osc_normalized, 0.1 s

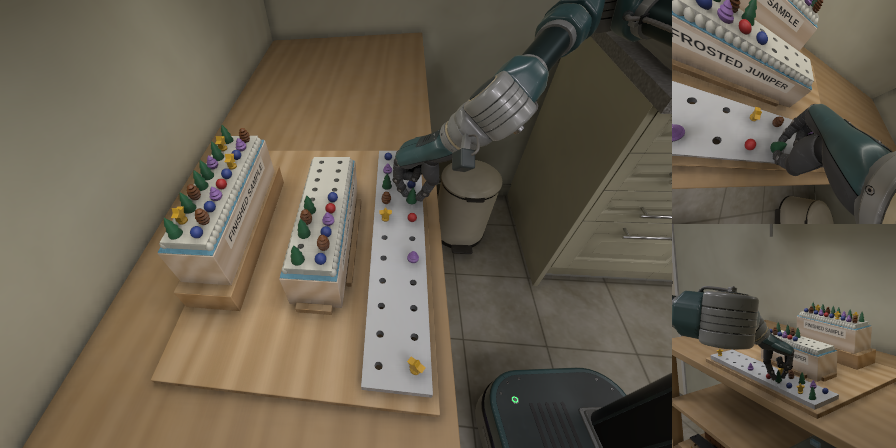R 441 -327 54, 1 -1 -100, 88 -47 1, 5, tips 15 32 124, 16 60 125, 7 44 68, -9 40 60, -21 39 54. Camera 549 145 518, 7 -66 -75, -100 1 -10

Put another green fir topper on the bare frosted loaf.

[0.000, 0.000, 0.000, 0.000, 0.000, 0.000, 1.00, 0.000, 0.000, 0.000, 0.000, 0.000, 0.000, 0.000, 0.000, 0.000, 0.002, 0.002, -0.008, 0.000, 0.000, 0.000]
